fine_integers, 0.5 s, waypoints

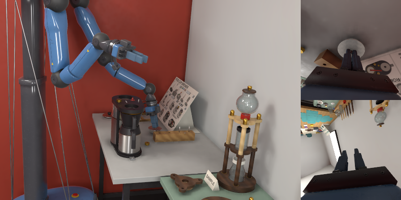R 509 -463 545, 85 -49 -21, 50 87 0, 23. L 572 131 50, 23 -12 -97, 45 89 0, 7. Base. Camera 602 -1868 781, -3 96 -28, 100 5 7
50913,-46330,54536,4618,17341,-3759,2312,57183,13099,4994,6613,28092,-913,746,0,0,0

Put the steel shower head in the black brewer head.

50877,-46331,54556,4611,17358,-3757,2312,54674,7120,23790,8021,27742,-1116,47,-5,-1,1
